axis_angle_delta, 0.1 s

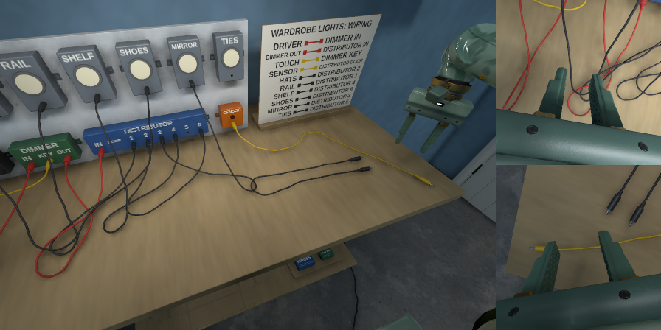R 419 -559 116, -10 18 -98, 84 54 1, 46. L 506 319 203, 52 1 -85, 0 -100 -1, 27. Base. Head -20 45. Camera 153 -28 470, 66 -24 -71, -34 -94 0

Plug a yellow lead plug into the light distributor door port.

right position: -1.3 -2.9 -2.0; rotation: 0.00 0.04 1.00 16.8
base: 0.0 0.0 0.0
